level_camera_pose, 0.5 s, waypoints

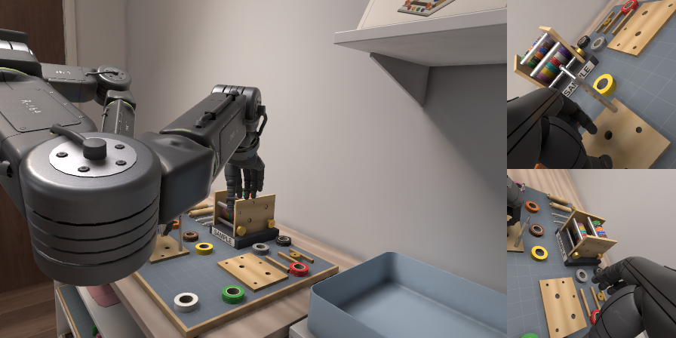R -21 186 617, 0 100 0, 18 0 98, 81, tips 13 -10 103, 18 89 104, 3 90 105, -11 90 102, -24 88 86. L -219 330 785, -2 100 0, -88 -2 -48, 16, tips 13 -19 104, 14 -59 105, 5 -36 62, -9 -34 55, -18 -33 50. Base. Camera 401, 1 20 98, 100 -6 0
R495547404500600500518500598081t500500500i500500500m500500500r500500500l500500500 L445583446498600500412498452016t500500500i500500500m500500500r500500500l500500500 B500500500

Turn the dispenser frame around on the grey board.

L445586446499600500412499452023t499505500i499495501l500500501
